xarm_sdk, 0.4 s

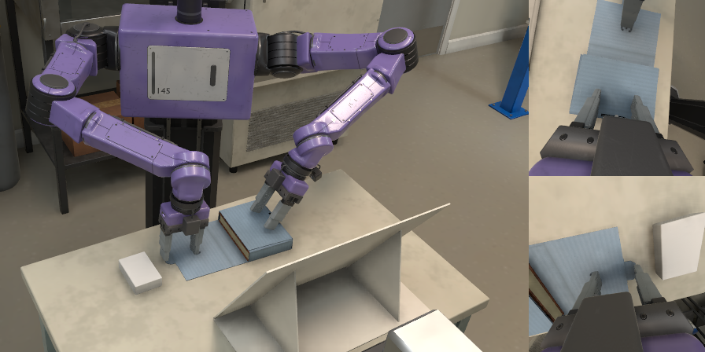R 522 -19 19, 3 -8 -100, 37 -92 8, 60. L 442 174 50, 19 -46 -87, -93 -38 0, 56. Camera 1600 -55 1010, -80 15 -58, 11 99 10
right.set_servo_cartesian([522.2, -19.5, 18.8, 175.2, 0.0, 22.1])
right.set_gripper_position(546)
left.set_servo_cartesian([442.0, 173.8, 50.5, -179.8, -30.1, -68.0])
left.set_gripper_position(506)

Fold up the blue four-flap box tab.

right.set_servo_cartesian([524.3, -24.9, 11.6, 182.6, -0.1, 22.0])
left.set_servo_cartesian([442.5, 173.7, 45.0, -179.7, -29.7, -68.1])
